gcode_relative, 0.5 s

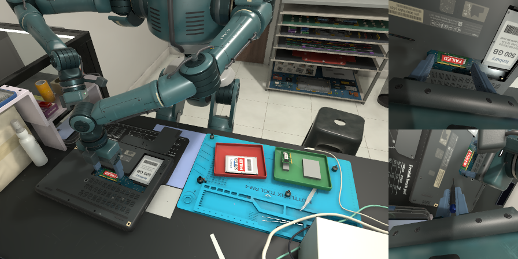R 413 -197 128, 33 26 -91, 72 55 42, 10. L 479 -99 43, -2 0 -100, 4 100 0, 76. Base. Camera 824 327 625, -69 -28 -67, -35 94 -3

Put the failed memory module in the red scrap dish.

T1 G91 G1 X1.0 Y-0.6 Z-11.2 A0.0 B0.0 C0.0 S0.0
T2 G91 G1 X-0.5 Y-1.0 Z-14.0 A0.3 B-0.6 C0.0 S75.9
